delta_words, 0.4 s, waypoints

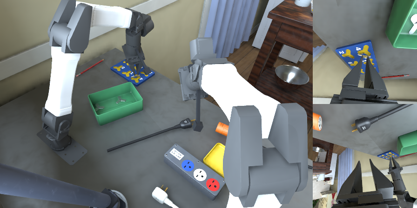R 124 520 526, -6 75 65, -99 6 -16, 26. L -76 598 757, -7 97 24, -95 1 -32, 12. Camera 650, 1 72 69, 100 -2 0

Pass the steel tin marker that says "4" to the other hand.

R right 0 L down 10 away 1 tipaway 0 close 1
